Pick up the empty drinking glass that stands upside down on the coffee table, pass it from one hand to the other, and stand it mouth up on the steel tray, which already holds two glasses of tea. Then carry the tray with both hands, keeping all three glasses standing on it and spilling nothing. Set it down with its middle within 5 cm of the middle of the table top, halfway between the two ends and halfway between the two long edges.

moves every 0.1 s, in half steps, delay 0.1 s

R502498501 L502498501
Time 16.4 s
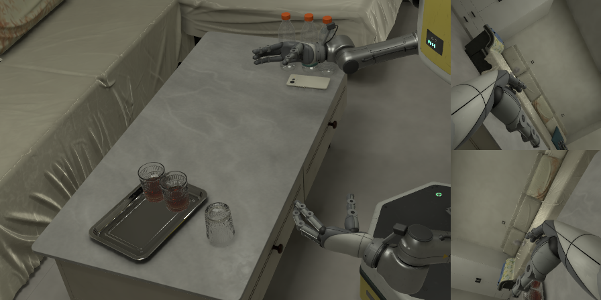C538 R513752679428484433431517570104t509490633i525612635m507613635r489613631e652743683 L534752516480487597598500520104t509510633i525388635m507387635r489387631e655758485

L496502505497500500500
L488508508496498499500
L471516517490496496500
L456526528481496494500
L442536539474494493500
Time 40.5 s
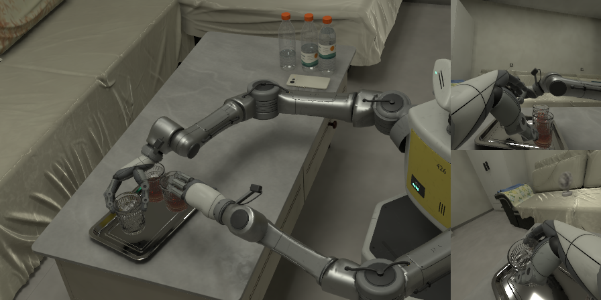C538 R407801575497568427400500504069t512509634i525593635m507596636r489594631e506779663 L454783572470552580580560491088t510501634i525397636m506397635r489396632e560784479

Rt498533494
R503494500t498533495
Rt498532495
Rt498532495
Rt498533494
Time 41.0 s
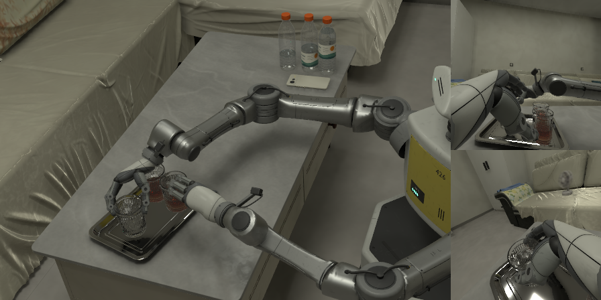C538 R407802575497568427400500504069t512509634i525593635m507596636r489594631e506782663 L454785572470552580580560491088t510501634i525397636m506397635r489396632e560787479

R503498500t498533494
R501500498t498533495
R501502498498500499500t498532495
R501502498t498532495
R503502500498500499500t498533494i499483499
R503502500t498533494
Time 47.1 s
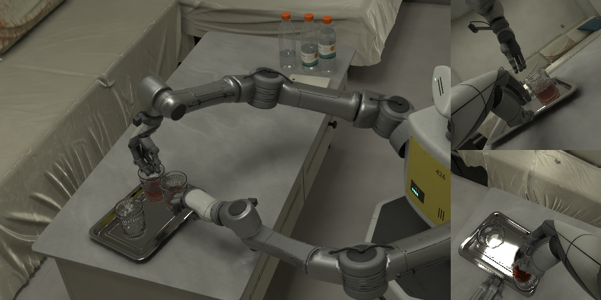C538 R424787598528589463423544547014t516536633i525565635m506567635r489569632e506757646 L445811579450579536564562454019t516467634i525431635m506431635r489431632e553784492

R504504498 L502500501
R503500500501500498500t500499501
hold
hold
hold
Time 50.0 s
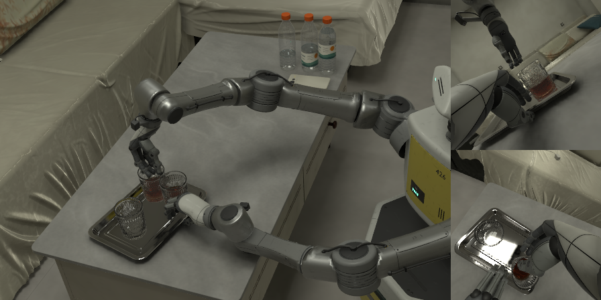C538 R424788598530589465425545548019t516533634i525568635m506568635r489569632e506757642 L439818583450579536564561454022t515469635i525431635m506431635r489431632e551791501

Lr500506500
Li500505500m500505500r500506500
Li500505500m500505500r500506500
Li500505500m500505500r500506499
Li500505500m500505500r500505499
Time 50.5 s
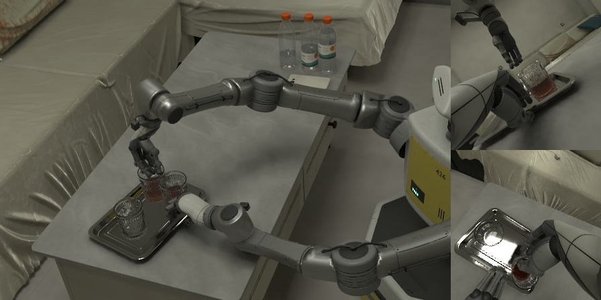C538 R424788598530589465425545548019t516533634i525568635m506568635r489569632e506757642 L439818583450579536564561454015t515470635i525438636m506438635r489439632e551791501

Li500506500m500505500
Lt501490498i499503499m500501499r500503500
Lt502480494i498507496m500502497
Lt503470489i498511493m500504496
Lt503470488i498512493m500505497r500504498
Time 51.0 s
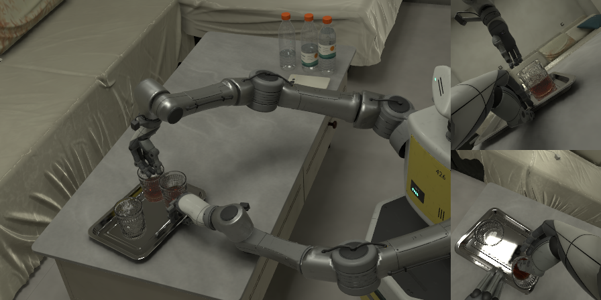C538 R424788598530589465425545548019t516533634i525568635m506568635r489569632e506757642 L439819583450579536564561454007t516467634i524445635m506444634r489445631e551791501

L503494500t503471489i497513494m500506498r500505498
L510492495t503472489
L519492487t503472489
L534492477t503472489i499514493
L545490467t502472489r500506497
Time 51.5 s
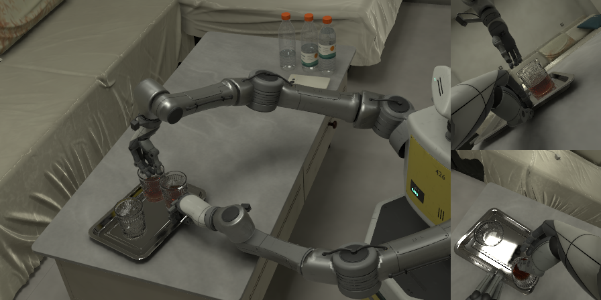C538 R424788598530589465425545548019t516533634i525568635m506568635r489569632e506757642 L441819582450579536564562454004t516465634i523444634m507444634r489445631e551792499

R503496500 L554492463t502472489
L559494464501498498500t502472489i496513494m499506497
L560494465t502472489r501504498e526494440
L558496468498498499500t502472489
L551496473498498499500t502472489
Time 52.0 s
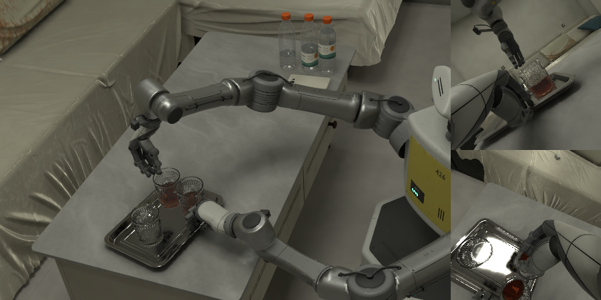C538 R424788598530589465425545548019t516533634i525568635m506568635r489569632e506757642 L454818573449578536564562456004t516465634i525445634m507444634r489446631e558794482

L541494480500498497500t502472489r500503499
L526496491500496497500t502472489
L514498499t502472489
L507498501t502472489
L504498501t502472489
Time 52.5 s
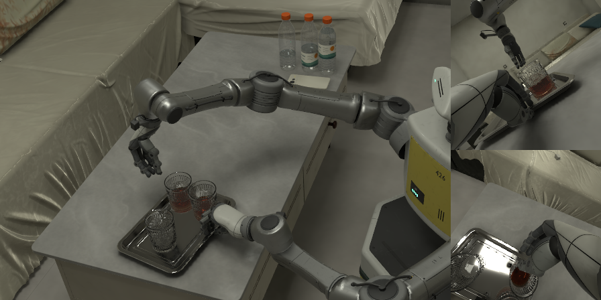C538 R424788598530589465425545548019t516533634i525568635m506568635r489569632e506757642 L462819569448578533566562457004t516465634i525445634m507444634r489446631e563793475

Lt502472489
Lt502472489
L503496500500498500500t502472489
R504498498 Lt502472489
Lt502472489m499507496
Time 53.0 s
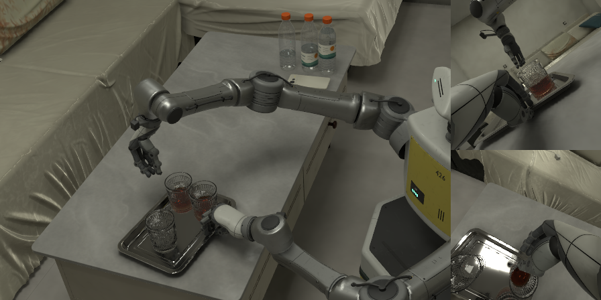C538 R424788598530589465425545548019t516533634i525568635m506568635r489569632e506757642 L463819569448578533566562457004t516465634i525445634m507444634r489446631e563794475

Lt502472489
Lt502472489
Lt502472489
R498504499 Lt502472489
R489520498 Lt502472489
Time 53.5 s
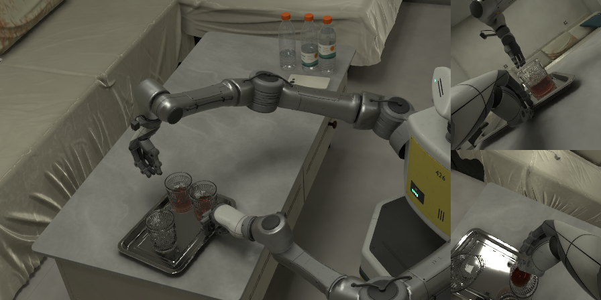C538 R424788598530589465425545548019t516533634i525568635m506568635r489569632e506757642 L463819569447578533566562458004t516465634i525445634m506444634r489446631e563794475

R480540496e491518474 Lt502472489
R471558496 Lt502472489
R471564496 Lt502472489
R480566496 L503496500t502472489
R491562498 Lt502472489
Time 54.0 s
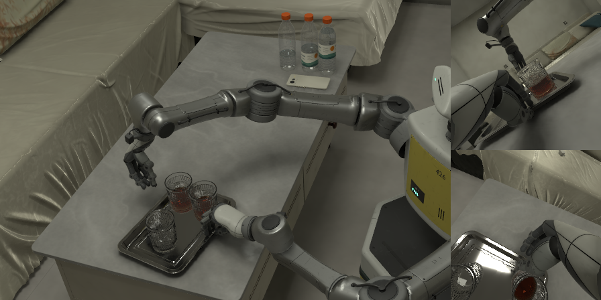C538 R418799597530588465425545548019t516533634i525568635m506568635r489569632e504762635 L463819570447578533566562458004t516465634i525445634m506444634r489446631e563794475

R500558500 Lt502472489
R506548500 Lt502472489
R508536497 Lt502472489
R511528494 Lt502472489
R512526495 Lt501472489
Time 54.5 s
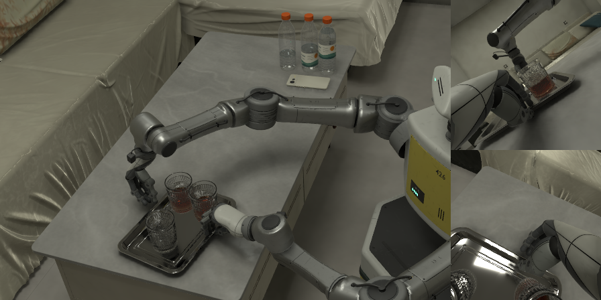C538 R417814596530589465425545548019t516533634i525568635m506568635r489569632e503770640 L463819570447578533566562458004t516465634i525445634m506444634r489446631e563794475

R512520495 Lt501472489
R514514493 Lt501472489
R512506492e502498504 Lt501472489
R514500493e502496504 Lt501472489
R512496492 Lt501472489
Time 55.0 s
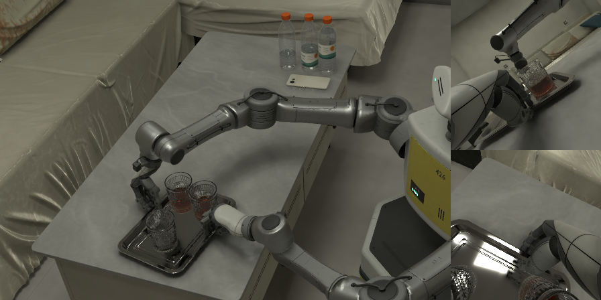C538 R420820595530589465425544548019t516533634i525568635m506568635r489569632e503772645 L463819570447578533566562458004t516465634i525445634m506445634r489446631e563794475

R511498494 Lt501472489
R510496495 Lt501472489
Lt501472489
Ri500497500 Lt501472489i497512494
Ri500496500 Lt501472489
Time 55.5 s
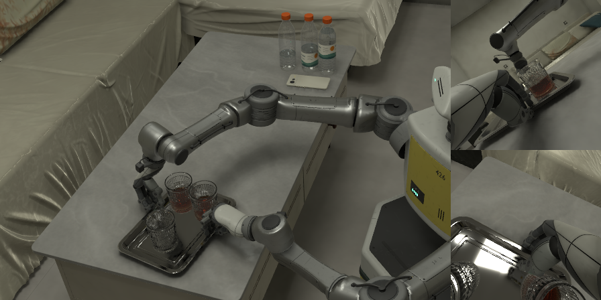C538 R422820594530589465425544548020t516533634i525571636m506568635r489569632e503772646 L463819570447578533566562458004t516465634i525445634m506445634r489446631e563794475

Lt501472489
Ri500495499r499500499 Lt501472489
Rt500502500i499496499m500499500r499499499 Lt501472489i499512495
Rt501506500i499497499m500496500r500499500 Lt501472489
Rm500496500r501500500 Lt500472489
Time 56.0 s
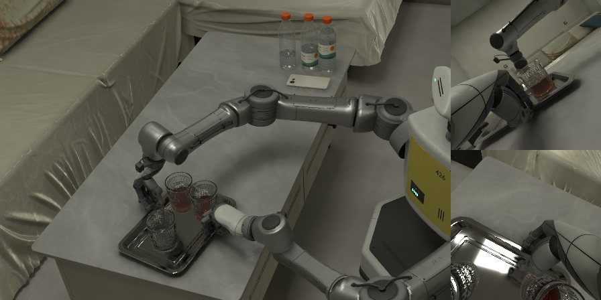C538 R422820594530589465425544549020t516533634i525570636m506568635r488569631e503772646 L463819570447578533566562458004t516465634i523445634m506445634r489446631e563794475

Rt501505500m500501500 Lt500472489
Rt501505500i500498500m500501500 Lt500472489
Rt501505500 Lt500472489
Rt501505500 Lt500472489
Rt501504500r499500500 Lt500472489
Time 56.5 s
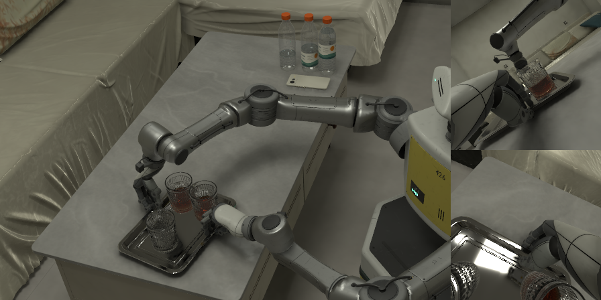C538 R422819594530589465425544548011t517542635i525571636m507568636r489570631e503772646 L463819570447578533566562458004t516465634i525445634m506445634r489447631e563794475

Rt500505498i499493498m500497499r499499500 Lt500472489
Rt501514494i499488497m500494498r500498499 Lt500472489
Rt502522488i498482494m500492496r500496499 Lt500472489
Rt502521489i498482494m499492497 Lt500472489
Rt502520490m499492497 Lt500472489
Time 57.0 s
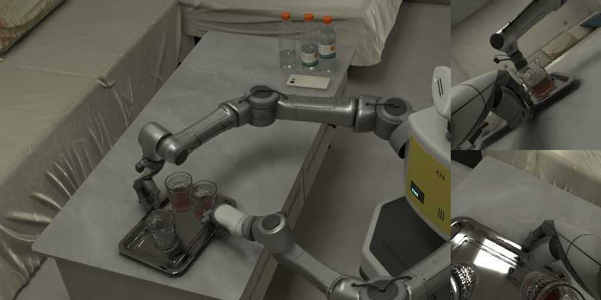C538 R422820594530589465425545548001t519550632i525568636m507566635r489568631e503772646 L463819570447578533566562458004t516465634i525445634m506445634r489447631e563794475

R503490497t501519490r500498499 L501492498t500472489
R503486497t501519490 L501488498t500472489
R503480497t501519490 L503480500t500471489
R503472500t501519490i497483494 L502474501t500471489
R503466500t501519490 L502470501t500471489
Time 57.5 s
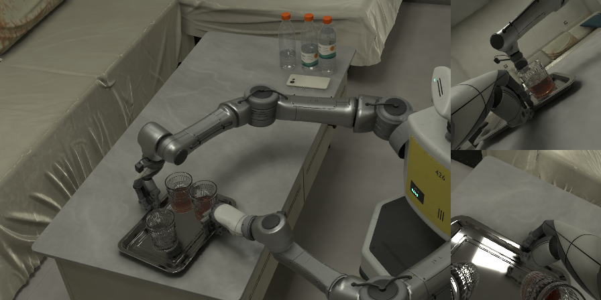C538 R422819594530589465425545548000t519551632i525568635m506566635r488567631e503772646 L463818569447578533566562458004t516466634i525446634m506445634r489447631e563793475

R503464500t501519491 L503468500t500471489
R503466500t501519491 L503470500t500471489
R501464498t501519490 L503470500t500471489
R501474498t501519490 L503480500t500471489
Rt501519490 Lt500471489
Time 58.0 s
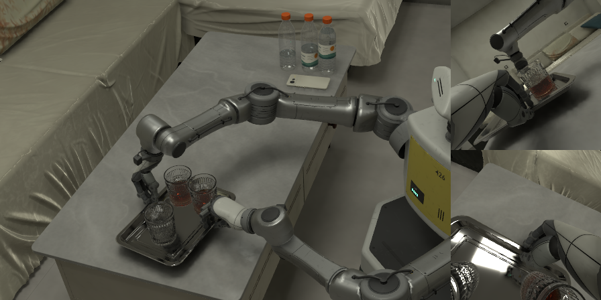C538 R422813594530588465425545548000t519551632i524568635m506566635r488567630e503769645 L463812569447578533566562458004t516466634i525446634m506445633r489447631e563787474

Rt501519490 Lt500471489
Rt501519490 Lt500471489
Rt500519490 Lt500471489i497511495
Rt500519491 Lt500471489
R504492501t500519491 Lt500471489i498511495
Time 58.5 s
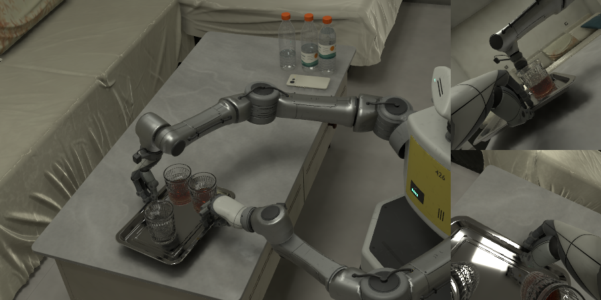C538 R421812594530589465425545548000t519550632i524567635m506566635r488567630e503768644 L463811569447578533566562458005t516466634i524446634m506445633r489447631e563786474

R504490501t500519491 Lt499471489
Rt500519491 Lt499471489
Rt500519491 Lt499471489
Rt500519491 Lt499471488
Rt500519491 Lt499471488
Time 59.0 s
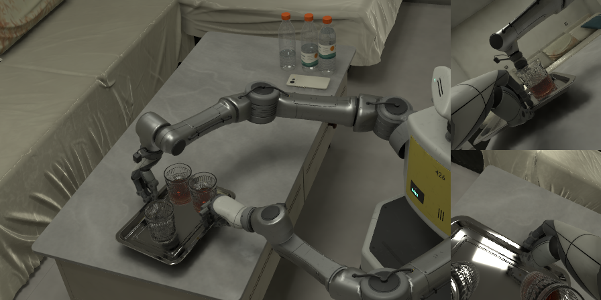C538 R422811594530589465425545548000t519550632i524567635m506566635r488567630e504768645 L463811569447578533566562458005t516466634i525446634m506445633r489447631e563786474

R504492501t500519491 L502492501t499471488
R506492505t500519491 L503492505t499471489
R509490514502502501500t500519491 L506492511500502497500t499470489
R511490523502504501500t499519491 L508492518500504497500t499470488
R515490534502504501500t499519491 L509492526500506500500t499470488
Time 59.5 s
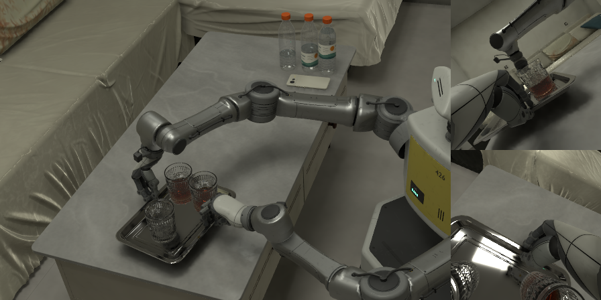C538 R422811595530589465425545549000t519551632i524567635m506566635r488567630e504768646 L463811571448579533566562457005t516466634i525446634m506445633r489447630e562786475

R518492543500506500500t499519491 L511492533500506500500t499470488
R521492548500508500500t499519491 L515492540500508500500t499470488
R525490557500508500500t499519491 L517492544500508500500t499470488i498510495
R527490564502508501500t499519491 L517494550500510500500t499470488
R529490570502510501500t499519491 L518494556500510500500t499470488
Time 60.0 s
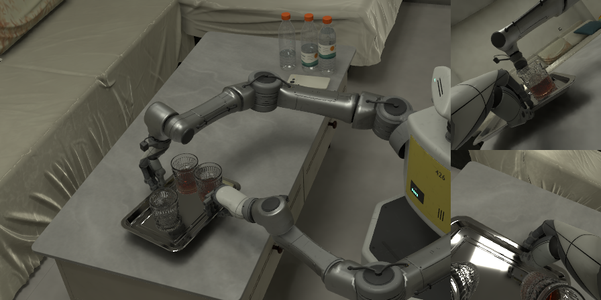C538 R426811607528589463428545553000t519550632i524567635m506566635r488567630e507768660 L466810580450579536563562453005t516466634i525446634m506445633r489447630e560786479

R530490575500510500500t499519491e528494568 L519492560500510500500t499470488
R533492580500512500500t499519491e534490570 L520492565501512498500t499470488
R535492581500512500500t499519491 L521492567501512498500t499470488
R537492586501512498500t498518491 L520496568498512499500t499470488e480488544
R537492588501512498500t498518491 L520494571500514500500t499470488e480488547
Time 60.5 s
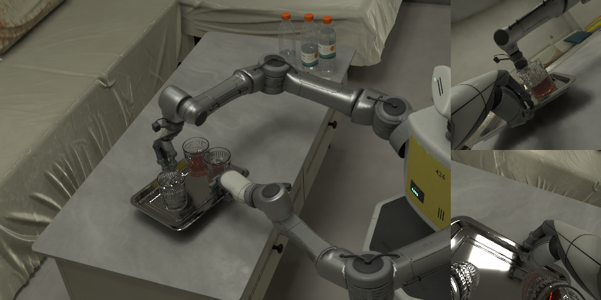C538 R434810627523589460433544560000t519551632i524567635m506566635r488567630e515766680 L470810596454578541558562448004t516466634i525446634m506445633r489447630e555786487

R538492590500512500500t498518491 L522494572500514500500t499470488m500505497
R540494591502514501500t498518491 L522496575500514500500t499470488
R538492593503514500500t498518491 L522496578501514498500t499470488
R538492593501514498500t498518491 L520494577501514498500t499470488
R540492591500512500500t498518491r500497499 L522494575500514500500t499470488
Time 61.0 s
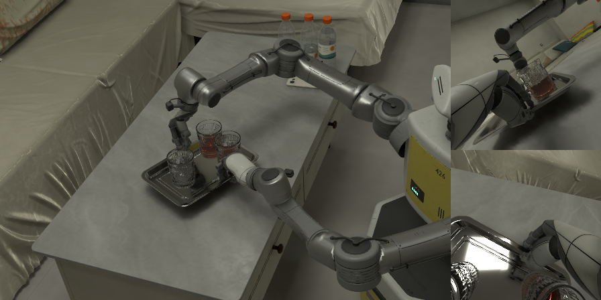C538 R443810651518589458441544568000t519551632i524567635m506566635r488567630e529763698 L476810616459579547551562441004t516466634i525446634m506445633r489447630e551785500

R541494590500512500500t498518491 L520496574500512500500t499470488
R538494587503514500500t498518491 L520496574500512500500t499470488
R537494586503514500500t497518491 L519496573500512500500t499470488
R536494583500512500500t497518491 L519496570500512500500t499470488
R535494579500510500500t497518491 L517496566500512500500t499470488
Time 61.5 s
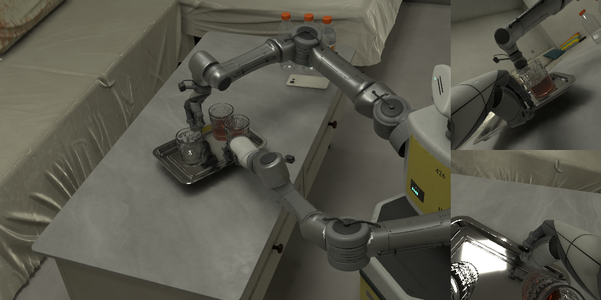C538 R452811675513589456450544574000t519551632i524567635m506566635r488567630e544761710 L480810636465579551544562435004t516466634i525446634m506445633r489447630e548784515

R532494573503510500500t497518491 L517496563500512500500t499470488
R531494567503512500500t497518491 L515496559500510500500t499470488
R529494563503510500500t497518491i499484495 L513496554501510498500t499470488
R528496556500508500500t497518491 L513496549500508500500t499470488
R523500550500508500500t497518491 L511498542500506500500t499469488
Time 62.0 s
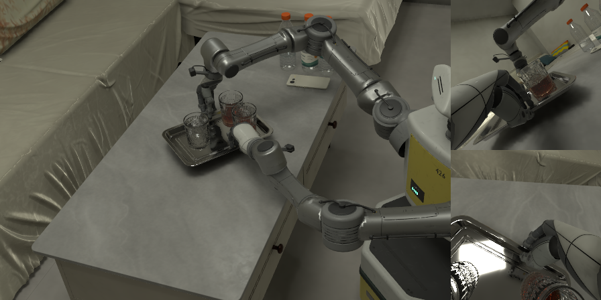C538 R460811694509589455457544579000t519551632i525567635m506566635r488567630e556757716 L484811653471579554537562431005t516467634i525446634m506445633r489447630e547784529

R520502541502508501500t497517491 L511504536500506500500t499469488
R516508533t497518491 L508508531500506500500t499470488
R513510525503504500500t497518491 L507512522t499469488
R508514515t497518491 L505514515500502500500t499469488
R505514507t496518491 L502514507t499469488
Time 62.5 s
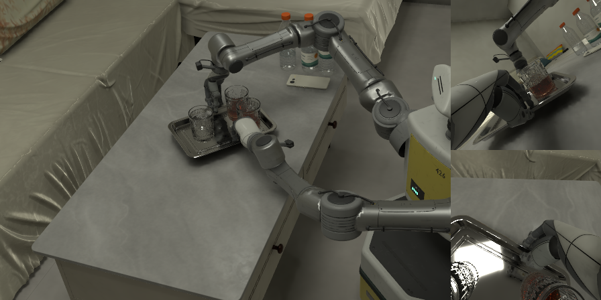C538 R465814705506589455462544581000t519550632i526567635m506566635r488567630e562756719 L486814662473579556533562429005t516466634i525446634m506445633r489447630e547786538

R503514503500500500500t496517491 L503514503t499469488
R501510498t496517491i497484494 L503512500t499469488
R500506497t496517491 L501508498t499469488
R500504497t496517492 L501506498t499469488
R503502497t496517492 L501502498t499469488
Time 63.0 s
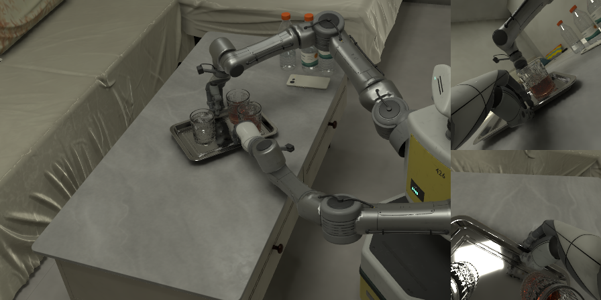C538 R465819706506589454463545581000t519550632i525567635m506566635r488567630e562756719 L487818663473579556533562429004t516466634i525446634m506445633r489447630e548790540

Rt496518492 L501500498t499469488
R500496497t496518492 Lt499470488
R500496497t496517492 L501498498t499470488r500503499
Rt496518492 Lt499470488
Rt496518492 Lt499470488i496511495
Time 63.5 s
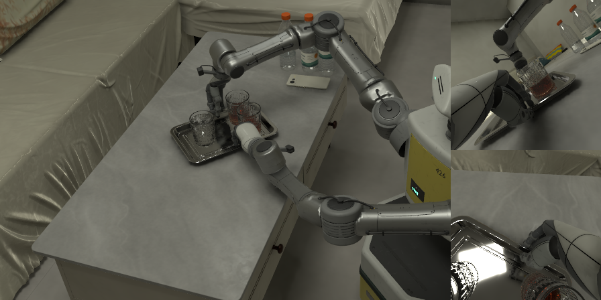C538 R465820706506589454463544581000t519550632i524567635m506565635r488566630e562756719 L487819663473579556533562429004t516466634i525446634m506445633r489447630e548791540

R500496497t498509496i499492497m500496498r500499500 L501500498t499484495i498505498m500503499r500501499
Rt500500499i500499500m500499500r500499500 L501498498t500501500i501500500m500501500r500501500
R499494502t500499500i499500500m500501500r500501500 L503498497i502500500m500499500r500499500
R497492503t500499500i500499500 L502496494i501499500
R498492506i500500499m500501500r500501500 L505496491t500501500m500499500r500498500
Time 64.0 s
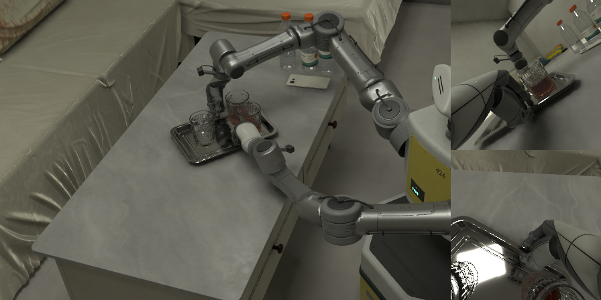C538 R465820706506589454463544581003t518549632i524569636m506566635r488567631e562756719 L487819663473579556533562429007t516467634i526444634m506444634r489446631e548791539

R496492507t500499500m500501500r500501500 L505496488i500499500m500499500
R498492509t499496500i500504500m500505500r500505500 L505496488t499505499i500496499m500495499r500495500
R496492510t497485500i500508500m500510500r500510500 L506496490t499506500i499487500m500490500r500489500
R495492512t496477500i500512500m500512499r500513500 L508494488t499508500i499482500m500485501r500484501
R495490512t496478501i500511500m500512500r500512500 L506490487t498509501i499484501m500485502r500482501
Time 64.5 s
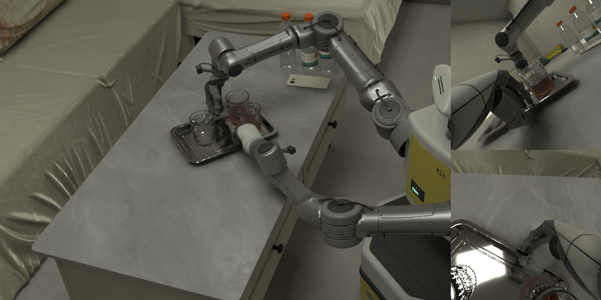C538 R464819708506589455462544581015t517541633i525574635m506572635r488574631e561756719 L488818661474579556533562429017t515471634i526438634m506438633r489440630e547790537

R495480512t497485500i500510500m500511500r500511500 L508480485t498513500i500488501m500486501r500489500
R495466514t498490500i500510500m500510500r500510500 L509466484t497516500i500490501m500488501r500489500
R495450514t498491500i500511500m500510500r500511500 L509448484t498512499i500490500m500488500r500488500
R497430513t498490500i500511500m500510500r500511500 L506430487t499509500i500489500m500489500r500486500
R496416510t498489500i500511500m500511500r500511500 L509416487t499508500i500489500m500489500r500486500
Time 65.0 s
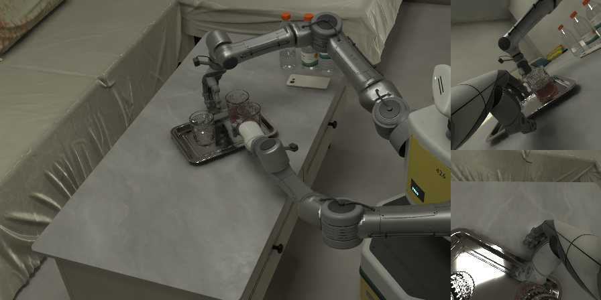C538 R462812712506589455463544581059t513515634i525592635m506590635r488592631e560757718 L489812657474579556533562429057t512489634i525416636m506416635r489418631e547785532

R494410513t498489500i500510500m500511500r500510500 L510410482t499509500i500489500m500489500r500488500
R493412517t498489500m500511500r501509500 L511412475t498510500i500489500m500489500r500488500
R491418519t498490500i500509500m500510500r501508500 L514418472t498510500i500489500m500489500r500489500
R491432519m500505500r500506500 L514432475t499507500i500492500m500491500r500491500
R494450516i500503500r500503500 L510448480m500495500
